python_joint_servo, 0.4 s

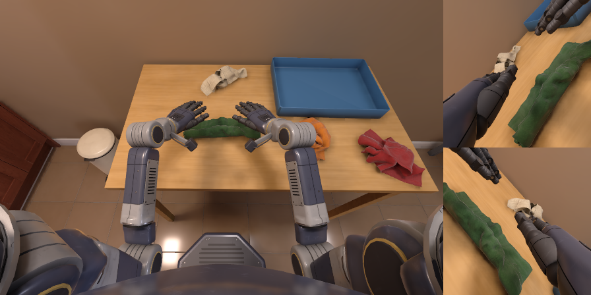R joints 6 6 -13 106 15 -64 -17, 496 -103 947, 19 9 -98, 89 40 21, 31, tips 58 103 75, 27 144 97, 5 153 102, -17 144 98, -39 121 88. L joints -34 7 30 106 14 -65 -22, 499 106 948, 20 -8 -98, -89 40 -21, 27, tips 55 -104 74, 26 -140 102, 5 -153 102, -18 -144 97, -39 -120 89. Torso joints 677. Base. Head 0 60. Camera 100 0 1522, 50 0 -87, 0 -100 0
right.servo_j([0.108, 0.100, -0.231, 1.851, 0.268, -1.120, -0.302])
right.gripper.move(0.031)
right.move_thumb(0.058, 0.103, 0.075)
right.move_index(0.027, 0.144, 0.097)
right.move_middle(0.005, 0.153, 0.102)
right.move_ring(-0.017, 0.144, 0.098)
right.move_little(-0.039, 0.121, 0.088)
left.servo_j([-0.585, 0.118, 0.526, 1.846, 0.250, -1.140, -0.390])
left.gripper.move(0.027)
left.move_thumb(0.055, -0.104, 0.074)
left.move_index(0.026, -0.140, 0.102)
left.move_middle(0.005, -0.153, 0.102)
left.move_ring(-0.018, -0.144, 0.097)
left.move_little(-0.039, -0.120, 0.089)
torso.move(0.677)
base.move(0.000, 0.000, 0.000)
head.move(0.000, 1.045)

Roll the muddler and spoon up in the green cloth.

right.servo_j([0.132, -0.003, -0.215, 1.800, 0.387, -0.948, -0.487])
right.gripper.move(0.030)
right.move_thumb(0.055, 0.104, 0.075)
right.move_index(0.027, 0.143, 0.098)
right.move_middle(0.005, 0.154, 0.102)
right.move_ring(-0.018, 0.145, 0.097)
right.move_little(-0.040, 0.123, 0.085)
left.servo_j([-0.623, -0.032, 0.492, 1.826, 0.300, -0.914, -0.352])
left.gripper.move(0.028)
left.move_thumb(0.056, -0.104, 0.074)
left.move_index(0.027, -0.143, 0.097)
left.move_middle(0.004, -0.153, 0.103)
left.move_ring(-0.018, -0.144, 0.098)
left.move_little(-0.040, -0.122, 0.086)
